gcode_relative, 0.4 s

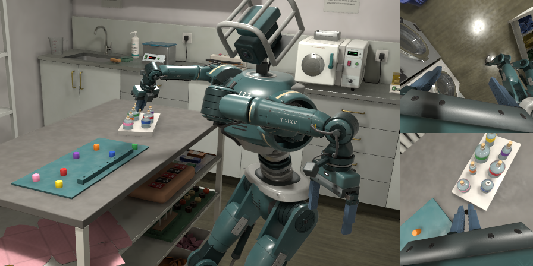R 269 -614 143, 14 -48 -87, -96 -27 0, 10. L 163 571 203, 0 0 -100, 0 -100 0, 110. Base. Camera 817 1320 706, -38 -87 -32, -92 39 4

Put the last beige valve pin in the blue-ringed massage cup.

T1 G91 G1 X-42.8 Y-52.7 Z-9.5 A-0.2 B-0.1 C-8.5 S0.4
